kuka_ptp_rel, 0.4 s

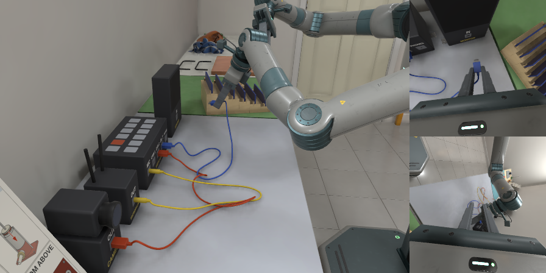R joints 72 56 -57 108 -57 66 -111, 566 -147 286, 0 84 -54, 38 50 78, 24. L joints 63 10 -55 93 -134 91 53, 713 -56 120, 41 -29 -87, -22 -95 22, 20. Torso joints 666. Base. Camera 617 1048 533, 12 -89 -44, -99 -13 0

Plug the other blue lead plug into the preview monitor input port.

R: PTP_REL {A1 0.09, A2 -0.04, A3 -0.01, A4 0.00, A5 -0.02, A6 0.04, A7 0.09}
L: PTP_REL {A1 4.22, A2 -8.84, A3 -6.34, A4 -18.70, A5 -7.47, A6 -2.24, A7 3.25}
L: GRIP(0.0)
